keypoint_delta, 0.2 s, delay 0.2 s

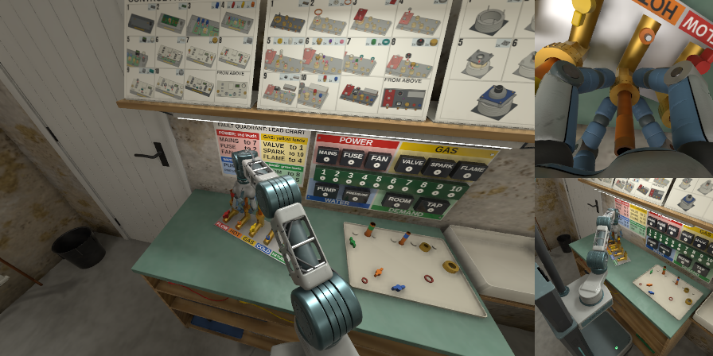R -95 649 618, 0 100 0, -64 0 77, 33, tips 0 -27 158, 27 0 158, 0 25 158, -24 0 158. Base. Camera 736, 0 61 79, 100 0 0

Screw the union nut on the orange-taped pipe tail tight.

R499500500478501510523501490t500515493i477500488m500477488r522500488 B500500500
